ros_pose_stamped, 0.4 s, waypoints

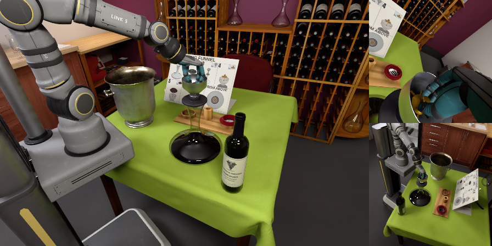R 431 -144 320, 8 -3 -100, 93 -36 9, 7, tips 13 28 104, 18 50 105, 4 47 105. Base. Camera -48 -647 611, 54 64 -55, 75 -66 -4
pose: {position: {x: 0.4306, y: -0.1442, z: 0.3204}, orientation: {x: 0.825, y: 0.563, z: 0.025, w: 0.037}}
gripper: {position: 0.0073}
thumb: {thumb_x: 0.0127, thumb_y: 0.0285, thumb_z: 0.1045}
index: {index_x: 0.0180, index_y: 0.0496, index_z: 0.1051}
middle: {middle_x: 0.0035, middle_y: 0.0472, middle_z: 0.1052}
base: {forward: 0.0000, left: 0.0000, turn_left: 0.000}

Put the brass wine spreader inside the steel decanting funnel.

pose: {position: {x: 0.4307, y: -0.1440, z: 0.3205}, orientation: {x: 0.826, y: 0.562, z: 0.027, w: 0.036}}
gripper: {position: 0.0135}
thumb: {thumb_x: 0.0127, thumb_y: 0.0260, thumb_z: 0.1046}
index: {index_x: 0.0180, index_y: 0.0536, index_z: 0.1052}
middle: {middle_x: 0.0035, middle_y: 0.0504, middle_z: 0.1054}
base: {forward: 0.0006, left: 0.0001, turn_left: -0.001}
